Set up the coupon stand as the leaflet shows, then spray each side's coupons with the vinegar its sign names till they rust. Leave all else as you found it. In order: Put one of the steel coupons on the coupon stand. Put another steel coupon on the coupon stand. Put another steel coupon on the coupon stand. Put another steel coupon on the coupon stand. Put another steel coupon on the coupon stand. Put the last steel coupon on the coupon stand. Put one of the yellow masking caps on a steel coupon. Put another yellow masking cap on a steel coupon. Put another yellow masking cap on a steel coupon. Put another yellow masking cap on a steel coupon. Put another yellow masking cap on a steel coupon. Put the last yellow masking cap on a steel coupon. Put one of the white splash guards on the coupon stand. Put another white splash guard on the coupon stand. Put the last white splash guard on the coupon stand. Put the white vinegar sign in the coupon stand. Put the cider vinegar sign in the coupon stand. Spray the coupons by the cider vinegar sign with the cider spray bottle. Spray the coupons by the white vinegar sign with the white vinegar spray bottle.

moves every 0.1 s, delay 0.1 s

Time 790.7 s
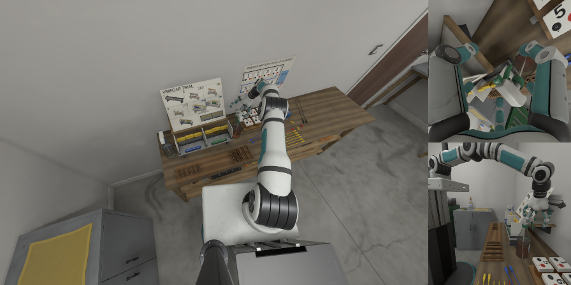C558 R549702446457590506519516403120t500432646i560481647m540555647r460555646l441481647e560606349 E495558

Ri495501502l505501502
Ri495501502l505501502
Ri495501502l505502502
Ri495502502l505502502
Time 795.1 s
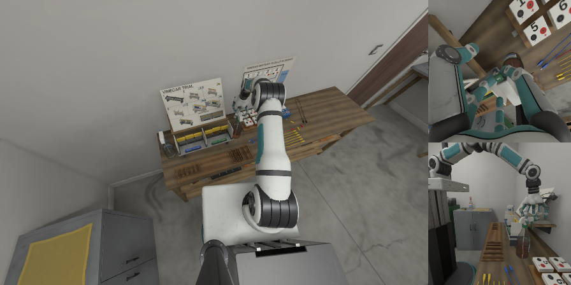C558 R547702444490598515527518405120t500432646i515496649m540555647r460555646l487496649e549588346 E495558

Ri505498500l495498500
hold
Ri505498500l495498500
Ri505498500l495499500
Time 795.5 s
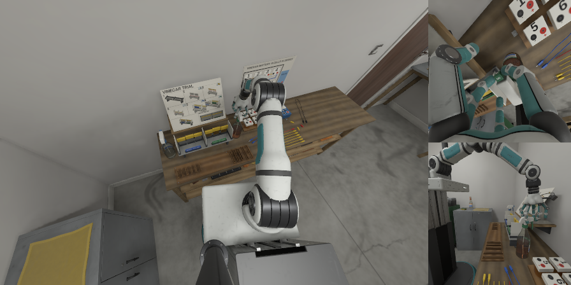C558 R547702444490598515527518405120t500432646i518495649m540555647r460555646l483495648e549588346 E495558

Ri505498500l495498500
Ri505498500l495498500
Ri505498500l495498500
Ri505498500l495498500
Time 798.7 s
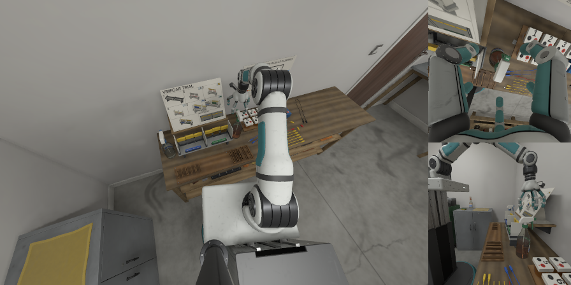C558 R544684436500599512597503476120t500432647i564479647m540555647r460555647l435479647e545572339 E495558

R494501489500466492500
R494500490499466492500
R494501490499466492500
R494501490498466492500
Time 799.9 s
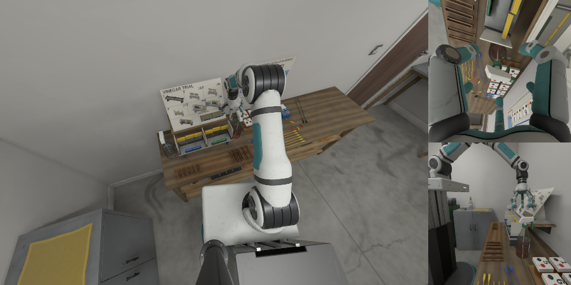C558 R536686424517598511524485596120t500432647i564479647m540555647r460555647l435479647e536566335 E495558

R495500490495466492500
R494501489493467493500
R494501489491467493500
R495500490490467493500
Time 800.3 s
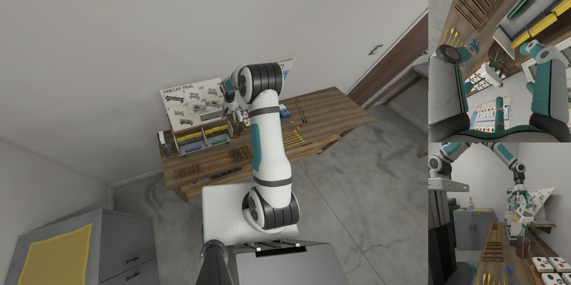C558 R533687421522597511473495596120t500432647i564479647m540555647r460555647l435479647e533564333 E495558

R494501490490467493500
R494501490490467492500
R495501490490467492500
R495501489490467493500
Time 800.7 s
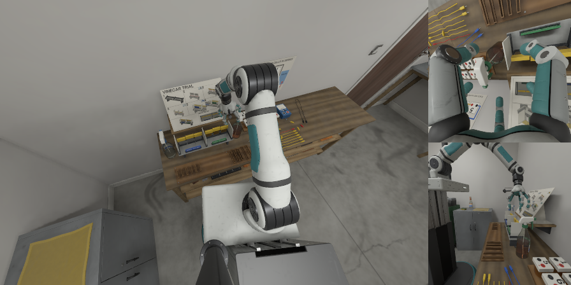C558 R530688417528596509431513571120t500432647i564479647m540555647r460555647l435479647e530564333 E495558

R495500489490467493500
R494500490490467493500
R494501490490468493500
R495501490489468493500
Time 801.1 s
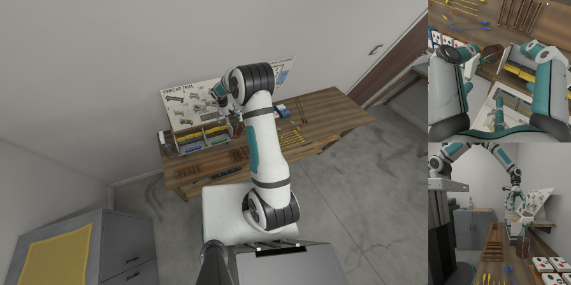C558 R527688413533594510408529527120t500432647i564479647m540555647r460555647l435479647e527563331 E495558

R495501489488468493500
R495501489486468493500
R494501490485469494500
R494501490485469494500
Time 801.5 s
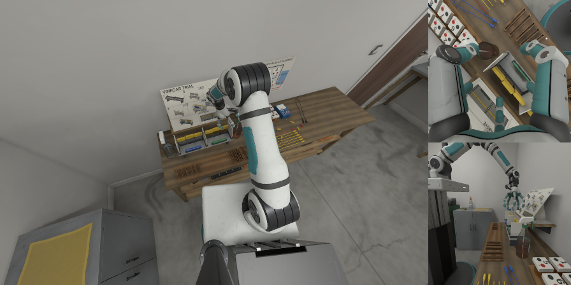C558 R525689409538592509411539476120t500432647i564479647m540555647r460555647l435479647e524563330 E495558

R495501490486469493500
R495501490486469493500
R494501489485469494500
R495501490485469494500
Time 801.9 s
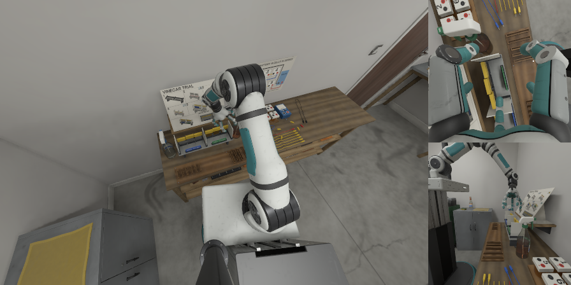C558 R523690405543590508433537436120t500432647i564479647m540555647r460555647l435479647e521563330 E495558

R495503490485469493500
R496507492485469493500
R497509494486471494500
R499509496489478496500
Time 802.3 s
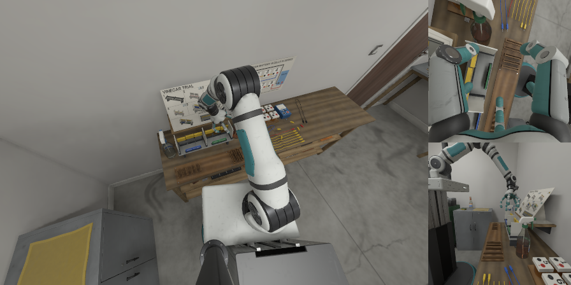C558 R520692402548587509479521405120t500432647i564479647m540555647r460555647l435479647e518564329 E495558

R500508497492485497500
R501505498495492498500
R502502499
R502500499500499500500
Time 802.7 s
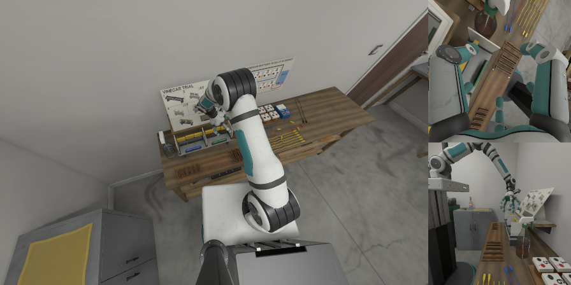C558 R519695401550586509499511401120t500432647i564479647m540555647r460555647l435479647e516567330 E495558

hold
hold
hold
hold
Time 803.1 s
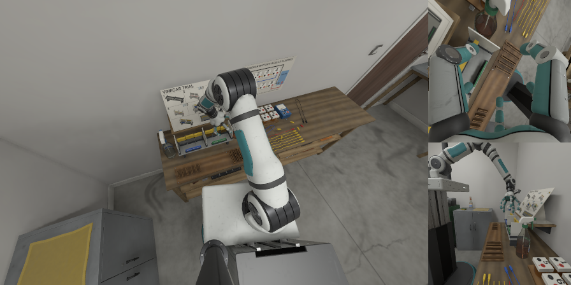C558 R520695401550586509499511401120t500432647i564479647m540555647r460555647l435479647e516567330 E495558

hold
R502499500
hold
R502499499
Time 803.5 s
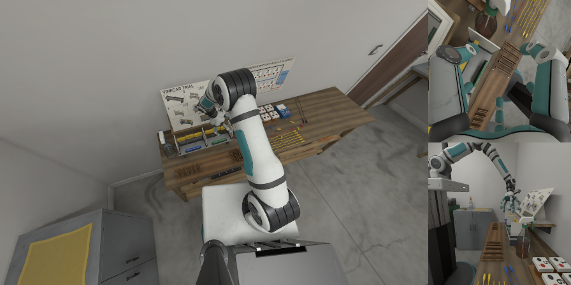C558 R520695401550586509499511401120t500432647i564479647m540555647r460555647l435479647e516567330 E495558

hold
hold
B499502501
B498506503
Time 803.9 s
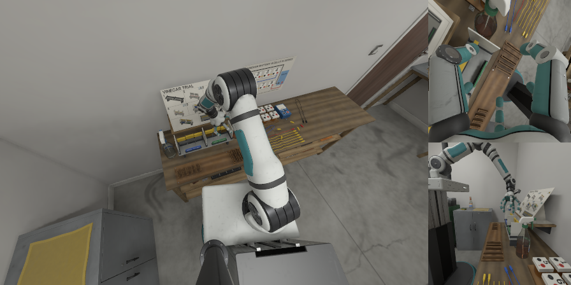C558 R520695401550586509499511401120t500432647i564479647m540555647r460555647l435479647e516567330 E495558

B496513505
B493521508
B491528511
B489533514
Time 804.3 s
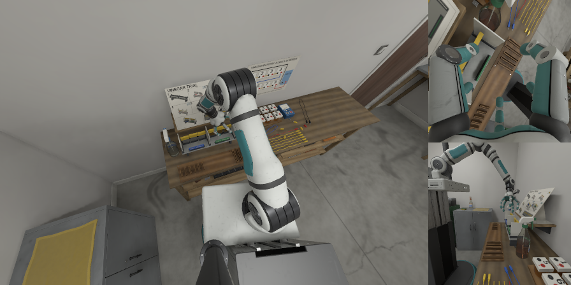C559 R519696401550586509499511401120t500432647i564479647m540555647r460555647l435479647e517567331 E495558

B487538516
B485543518
B483546520
B482549521
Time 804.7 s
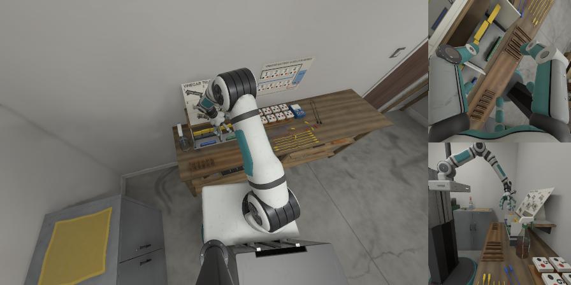C558 R519696401550586509499511401120t500432647i564479647m540555647r460555647l435479647e519567331 E495558

B482551522
B482552522
B482551522
B482550522
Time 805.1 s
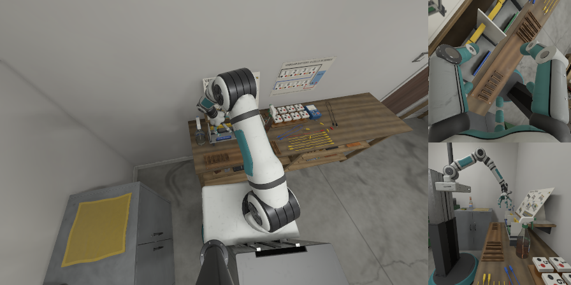C558 R520695401550586509499511401120t500432647i564479647m540555647r460555647l435479647e520567332 E495558

B483548521
B484545519
B486542517
B487537516
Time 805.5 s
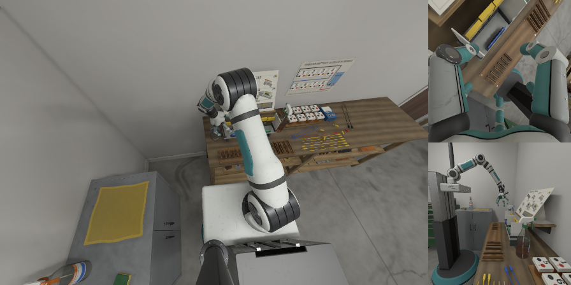C558 R520695401550586509499511401120t500432647i564479647m540555647r460555647l435479647e517567331 E495558

B489531514
B491525511
B494519507
B497512505
